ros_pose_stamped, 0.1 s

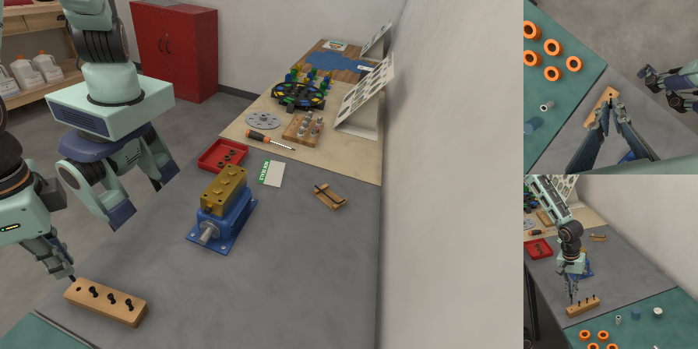R 291 -412 118, 0 0 -100, -80 60 0, 8. Base. Camera 651 -516 541, -22 73 -64, 92 37 10
pose: {position: {x: 0.2913, y: -0.4120, z: 0.1184}, orientation: {x: -0.447, y: 0.894, z: 0.001, w: 0.000}}
gripper: {position: 0.0084}
base: {forward: 0.0000, left: 0.0000, turn_left: 0.000}

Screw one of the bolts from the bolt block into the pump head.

pose: {position: {x: 0.3046, y: -0.3835, z: 0.1419}, orientation: {x: -0.448, y: 0.894, z: 0.002, w: 0.000}}
gripper: {position: 0.0059}
base: {forward: -0.0001, left: 0.0000, turn_left: 0.000}
